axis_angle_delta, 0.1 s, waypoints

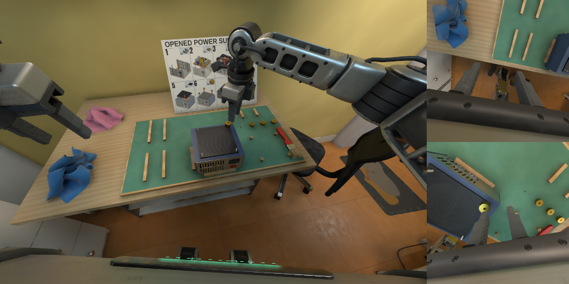R 490 -49 143, 0 0 -100, 89 -46 0, 32. L 280 293 260, 16 3 -99, 23 -97 0, 61. Base. Head 3 51. Camera 115 4 458, 63 3 -78, 5 -100 0

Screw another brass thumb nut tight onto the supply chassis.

right position: 3.1 -3.7 -0.4; rotation: 0.00 0.00 1.00 9.5
left position: 0.0 0.0 0.0; rotation: 0.64 -0.38 0.67 0.8
base: 0.0 0.0 0.0
head: -0.8 -0.2
